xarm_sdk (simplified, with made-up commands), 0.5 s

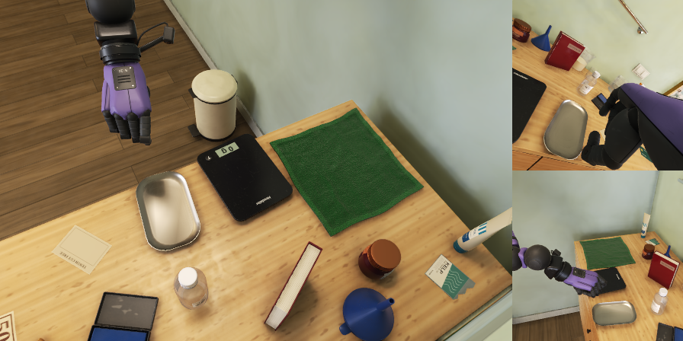R 353 -418 138, 23 -7 -97, 93 -26 24, 13, tips 17 26 104, 17 70 105, 6 37 87, -8 31 78, -18 32 71. Base. Camera 780 -470 673, -44 31 -84, 49 87 7
arm.set_servo_cartesian([352.7, -417.7, 138.2, 165.9, 0.0, 74.5])
arm.set_gripper_position(118)
arm.move_thumb(17.2, 25.5, 103.6)
arm.move_index(17.3, 70.5, 104.8)
arm.move_middle(6.3, 36.5, 87.0)
arm.move_ring(-8.4, 30.9, 78.4)
arm.move_little(-18.4, 32.0, 70.6)
base.move(0.0, 0.0, 0.0)

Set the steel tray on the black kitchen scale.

arm.set_servo_cartesian([352.7, -417.8, 92.6, 165.9, 0.1, 74.4])
arm.set_gripper_position(121)
arm.move_thumb(17.2, 25.3, 103.7)
arm.move_index(17.2, 70.7, 104.8)
arm.move_middle(6.2, 36.6, 87.1)
arm.move_ring(-8.4, 30.8, 78.1)
arm.move_little(-18.0, 32.3, 71.0)
